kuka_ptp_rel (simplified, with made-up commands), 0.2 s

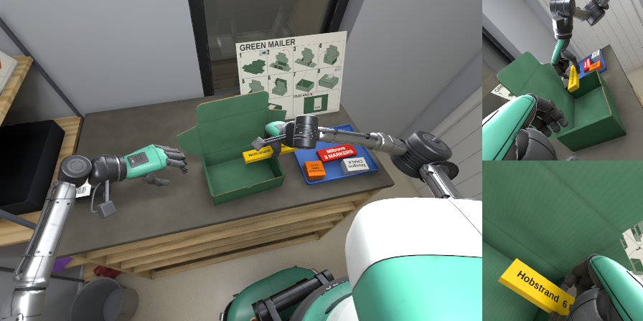R joints 81 36 -67 114 45 -98 71, 516 -69 119, 0 -1 -100, 100 -9 0, 17, tips 15 25 124, 15 69 125, 6 45 62, -10 43 56, -22 42 51. L joints 91 69 -78 91 139 -67 -68, 515 231 153, 6 -34 -94, -17 92 -34, 43, tips 15 -18 124, 21 -76 125, 4 -76 125, -12 -76 121, -27 -78 110. Torso joints 220. Base. Camera 175 176 679, 51 -21 -84, -38 -93 1

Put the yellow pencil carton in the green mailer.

R: PTP_REL {A1 1.02, A2 -8.15, A3 -2.55, A4 -5.93, A5 -2.32, A6 -0.39, A7 1.74}
R: GRIP(1.9)
L: PTP_REL {A1 -0.01, A2 -0.04, A3 -0.01, A4 -0.06, A5 0.00, A6 -0.01, A7 -0.02}
L: GRIP(43.2)
